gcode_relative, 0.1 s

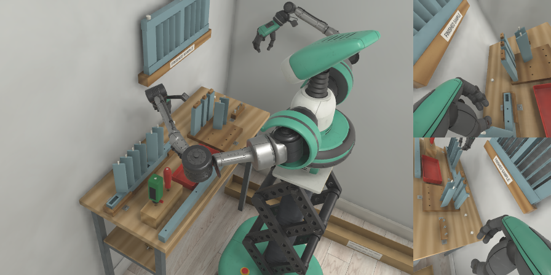R 398 -480 319, 0 0 -100, 70 72 0, 37, tips 14 21 124, 24 73 125, 6 74 126, -10 40 66, -22 39 60. L 547 144 247, -3 -1 -100, -47 88 0, 17, tips 15 -31 124, 23 -62 126, 7 -63 126, -10 -40 67, -22 -39 60. Base. Camera -171 1174 1291, 33 -66 -68, -86 -50 6

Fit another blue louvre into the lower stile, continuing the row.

T1 G91 G1 X0.0 Y0.0 Z0.0 A0.0 B0.0 C0.0 S37.6
T2 G91 G1 X-9.5 Y-22.3 Z2.7 A0.2 B-0.5 C-0.5 S16.8
